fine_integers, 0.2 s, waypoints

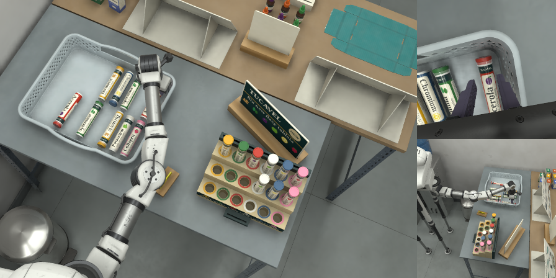R 972 -13 928, 14 -4 -99, -23 -97 1, 35. Base. Camera 193 -250 2494, 37 1 -93, 20 -98 7
97165,-1329,92845,30911,-3588,2228,3499,0,0,0

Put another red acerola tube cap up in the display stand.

97146,-1457,90023,30892,-3714,2230,3499,53,8,3
